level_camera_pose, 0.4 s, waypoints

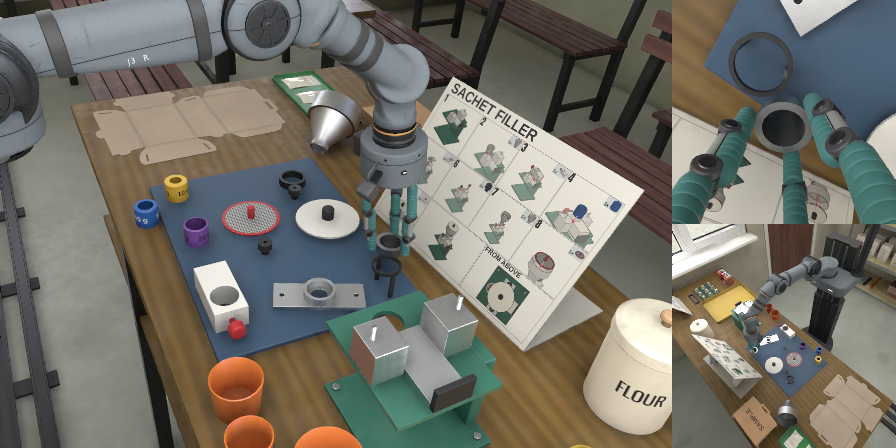R 133 635 807, 9 99 5, -97 10 -23, 48. Base. Camera 710, 4 60 80, 100 -7 0
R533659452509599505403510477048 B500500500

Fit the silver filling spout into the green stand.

R533655453509599504403510477038
